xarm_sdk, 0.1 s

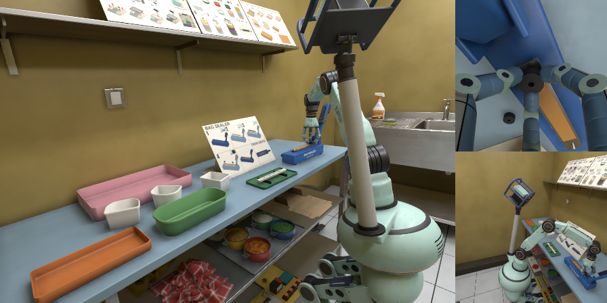R 377 -364 92, 0 0 -100, -49 87 0, 21, tips 0 -18 145, 17 9 146, -16 9 145. Base. Camera -306 971 435, 71 -66 -25, -69 -72 -7
arm.set_servo_cartesian([376.8, -364.3, 92.4, 179.8, 0.1, -150.4])
arm.set_gripper_position(127)
arm.move_thumb(0.0, -18.5, 145.4)
arm.move_index(17.0, 9.2, 145.8)
arm.move_middle(-15.6, 9.2, 145.0)
base.move(0.0, 0.0, 0.0)

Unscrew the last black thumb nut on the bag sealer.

arm.set_servo_cartesian([377.2, -363.4, 93.2, 179.8, 0.2, -151.1])
arm.set_gripper_position(41)
arm.move_thumb(0.0, -12.5, 142.9)
arm.move_index(9.0, 4.2, 141.8)
arm.move_middle(-8.1, 5.2, 141.5)
base.move(0.1, 0.0, 0.0)
